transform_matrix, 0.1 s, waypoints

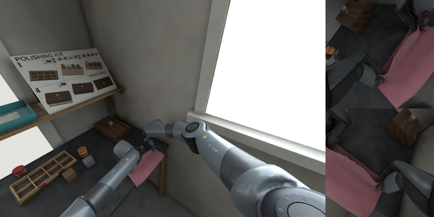R 686 -214 24, -30 -17 -94, 82 46 -34, 0, tips 15 43 124, 24 51 125, 6 52 125, -13 50 121. L 602 -43 25, -35 -6 -94, -92 -17 35, 0, tips 16 -36 123, 24 -51 125, 6 -50 125, -13 -50 121. Base. Head -25 32. Camera 131 -38 722, 77 -36 -53, -42 -91 0
right matrix: -0.495 0.817 -0.297 0.686 0.869 0.465 -0.169 -0.214 0.000 -0.342 -0.940 0.024; gripper: 0.000; thumb: 0.015 0.043 0.124; index: 0.024 0.051 0.125; middle: 0.006 0.052 0.125; ring: -0.013 0.050 0.121
left matrix: 0.181 -0.921 -0.345 0.602 -0.983 -0.172 -0.058 -0.043 -0.006 0.350 -0.937 0.025; gripper: 0.000; thumb: 0.016 -0.036 0.123; index: 0.024 -0.051 0.125; middle: 0.006 -0.050 0.125; ring: -0.013 -0.050 0.121
base: 0.000 0.000 0.000
head: -0.438 0.559

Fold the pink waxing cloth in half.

right matrix: -0.495 0.817 -0.297 0.686 0.869 0.465 -0.170 -0.215 -0.001 -0.342 -0.940 0.023; gripper: 0.002; thumb: 0.017 0.035 0.123; index: 0.024 0.061 0.125; middle: 0.006 0.061 0.124; ring: -0.014 0.063 0.122
left matrix: 0.179 -0.923 -0.340 0.602 -0.984 -0.170 -0.057 -0.043 -0.006 0.344 -0.939 0.026; gripper: 0.003; thumb: 0.017 -0.034 0.122; index: 0.025 -0.061 0.125; middle: 0.006 -0.060 0.125; ring: -0.014 -0.063 0.122
